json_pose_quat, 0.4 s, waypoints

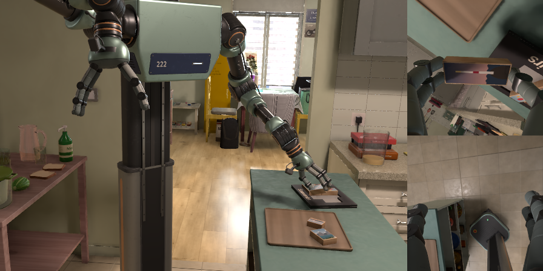R 417 -373 473, 31 -12 -94, -67 -73 -13, 126, tips 0 -75 146, 12 74 147, -12 74 147. L 338 480 94, 48 38 -79, -87 24 -42, 83, tips 0 52 145, 12 -47 146, -12 -47 147. Base. Camera 1240 -736 619, -78 58 -23, 59 80 3
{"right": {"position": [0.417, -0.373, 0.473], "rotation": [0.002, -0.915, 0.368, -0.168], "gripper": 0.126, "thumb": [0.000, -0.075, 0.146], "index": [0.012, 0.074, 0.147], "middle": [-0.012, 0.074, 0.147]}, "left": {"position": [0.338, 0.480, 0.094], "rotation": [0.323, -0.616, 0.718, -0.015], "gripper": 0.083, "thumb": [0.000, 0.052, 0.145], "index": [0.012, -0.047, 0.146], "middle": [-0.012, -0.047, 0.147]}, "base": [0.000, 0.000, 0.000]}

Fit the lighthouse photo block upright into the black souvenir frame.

{"left": {"position": [0.322, 0.528, 0.083], "rotation": [0.205, -0.775, 0.595, -0.053], "gripper": 0.068, "thumb": [0.000, 0.039, 0.145], "index": [0.012, -0.037, 0.146], "middle": [-0.012, -0.038, 0.147]}}
